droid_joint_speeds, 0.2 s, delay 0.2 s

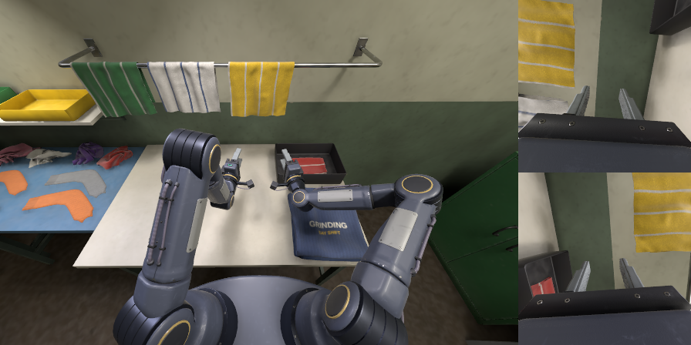R joints 35 67 45 114 -19 -65 -146, 619 -110 1055, 98 22 3, -3 0 100, 50. L joints -28 60 -27 112 1 -76 -87, 625 86 1056, 98 -20 2, 3 1 -100, 50. Torso joints 593. Base. Head 0 49. Camera 52 -1 1604, 66 0 -75, 0 -100 0

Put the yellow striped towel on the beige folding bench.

[-0.10, 0.26, -0.01, -0.49, -0.72, -0.19, 0.15, 0.54, 0.16, 0.26, -0.06, -0.43, -0.02, -0.56, -0.02, 0.54, -0.011, 0.000, 0.000, 0.00, 0.00, 0.00]
